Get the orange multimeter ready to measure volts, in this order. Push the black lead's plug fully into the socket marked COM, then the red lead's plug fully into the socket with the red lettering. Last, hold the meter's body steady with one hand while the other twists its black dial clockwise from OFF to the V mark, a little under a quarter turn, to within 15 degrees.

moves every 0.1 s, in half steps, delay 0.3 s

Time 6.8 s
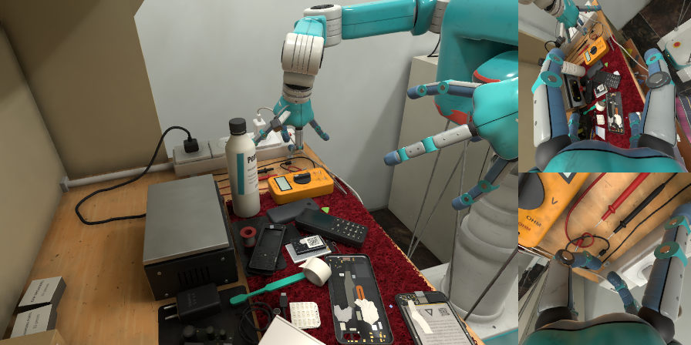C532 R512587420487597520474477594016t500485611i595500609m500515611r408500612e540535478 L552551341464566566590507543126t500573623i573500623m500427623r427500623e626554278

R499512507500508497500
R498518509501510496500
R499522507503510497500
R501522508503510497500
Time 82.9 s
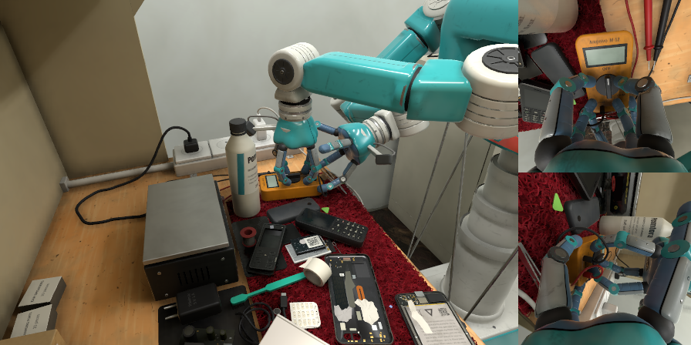C532 R521586394408532477461433564126t500451627i598500606m500596608r444500624e562586475 L514591393500600500431500572038t500526624i526500623m500474623r474500623e575540353

Lt500498499m500497501
hold
hold
hold
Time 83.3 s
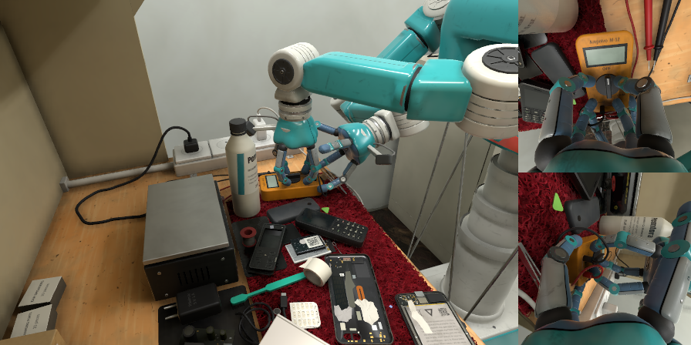C532 R521586394408532477461433563126t500451627i598500606m500596608r444500624e562586475 L514591393500600500431500572038t500526624i526500623m500475623r474500623e575539353

hold
hold
Lm500496501
hold
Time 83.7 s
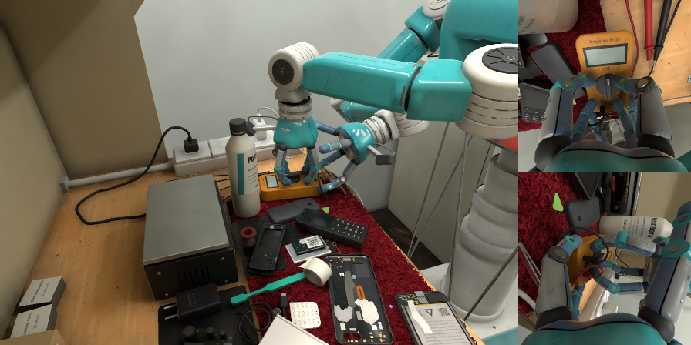C532 R521586394408532477461433563126t500451627i598500606m500596608r444500624e562586475 L514591393500600500431500572038t500526623i526500623m500475623r474500623e575539353

hold
Lt500497499
L500500500t500499499i495500500m500504500r505500500
L497502503t500499500m500505500
L495502506i495500500r505500500
R502496501500500500500 L496502507t500500501i495500500m500505500r505500500
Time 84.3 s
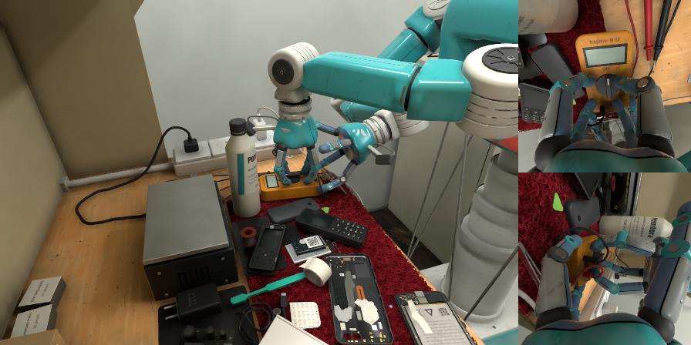C532 R521586394408532477461433563126t500451627i598500606m500596608r444500624e562586475 L514591393500600500431500572038t500526623i525500623m500474623r475500623e575539353

R503496500 L498502506t500501500i495500500m500505500r505500500
Li500500499m500505500r503500500
Li501500500m500505500r501500499
Lm500505500
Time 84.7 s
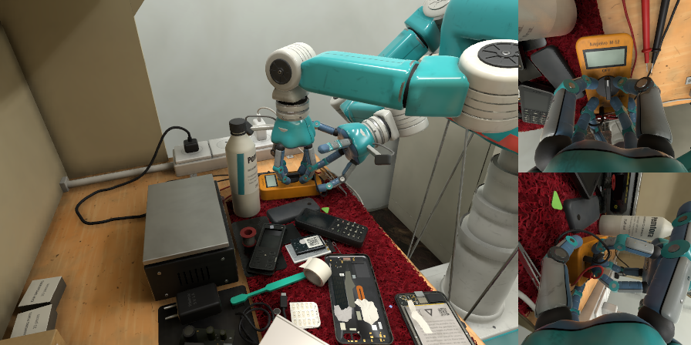C532 R521586394408532478461433563126t500452627i598500606m500596608r444500624e562586476 L513591393500600499431501572032t500525623i520500623m500480623r479500624e575539356

Lm500505500
Lm500505500
Lm500502500
Lt500493498i491500497m500508496r510500496
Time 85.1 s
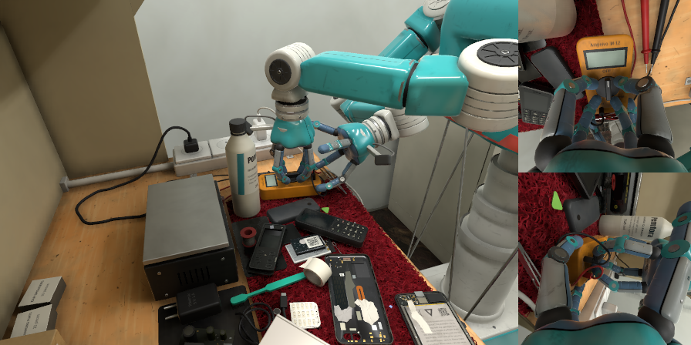C532 R521586394408532478461433563126t500452627i598500606m500596608r443500624e562586475 L513591393500600500431501572027t500526623i521500623m500485623r479500623e575539357

hold
hold
Lt500494498i491500497m500508497r511500496
Lt500493498i490500496m500509496r512500495
